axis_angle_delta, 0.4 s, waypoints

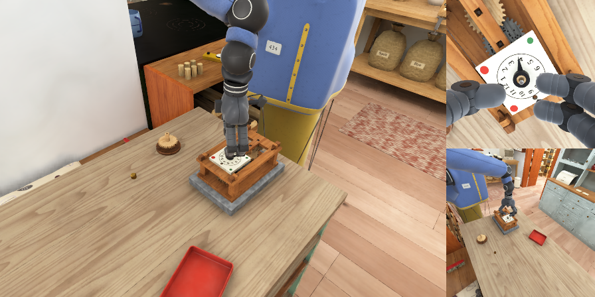R 647 27 160, 0 0 -100, 78 63 0, 28, tips 0 -26 158, 15 24 160, -15 24 160. Base. Camera 1211 290 687, -67 -34 -65, -48 87 4

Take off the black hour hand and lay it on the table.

position: 0.0 0.0 -3.2; rotation: 0.07 0.09 -0.99 0.5; gripper: 1.8; thumb: 0.0 0.5 0.0; index: 0.0 -0.5 0.0; middle: 0.0 -0.5 0.0
base: 0.0 0.0 0.0
